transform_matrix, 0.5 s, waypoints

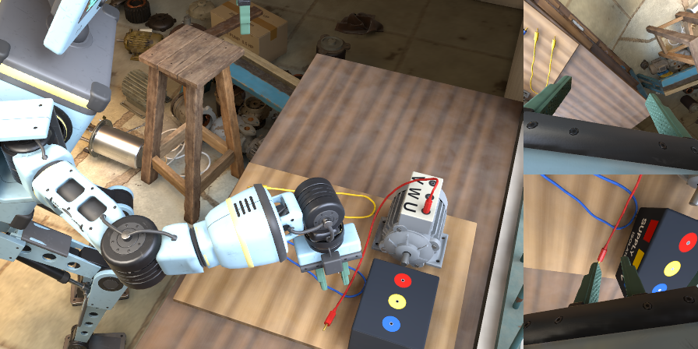R 637 -499 118, 19 -5 -98, 98 6 19, 30. L 517 67 345, 0 0 -100, 0 100 0, 110. Base. Camera 437 -1160 1096, 7 69 -72, 99 -10 0
right matrix: -0.049 0.980 0.192 0.637 0.997 0.059 -0.046 -0.499 -0.056 0.190 -0.980 0.118; gripper: 0.030
left matrix: -1.000 -0.001 0.000 0.517 -0.001 1.000 0.000 0.067 0.000 0.000 -1.000 0.345; gripper: 0.110
base: 0.000 0.000 0.000

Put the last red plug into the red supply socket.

right matrix: 0.556 0.828 0.071 0.629 0.831 -0.552 -0.061 -0.515 -0.011 0.092 -0.996 0.081
left matrix: -1.000 -0.001 0.000 0.517 -0.001 1.000 -0.001 0.067 0.000 -0.001 -1.000 0.345
